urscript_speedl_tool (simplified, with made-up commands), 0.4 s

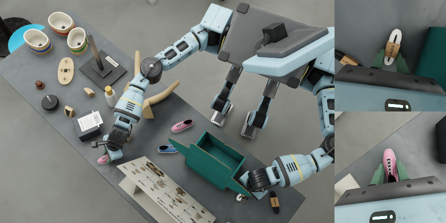R -299 1436 435, -37 91 -18, -44 0 90, 34. L 323 1443 286, 0 100 0, -64 0 76, 31. Base. Camera 1456, -2 91 42, 100 2 0

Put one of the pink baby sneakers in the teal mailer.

right: speedl(in_tool([0.001, -0.002, 0.001, 0.00, 0.00, 0.00]), a=5)
right: rq_move(201)
left: speedl(in_tool([0.000, 0.002, 0.000, 0.00, 0.00, 0.00]), a=5)
left: rq_move(206)
set_base([0.000, 0.000, 0.000])
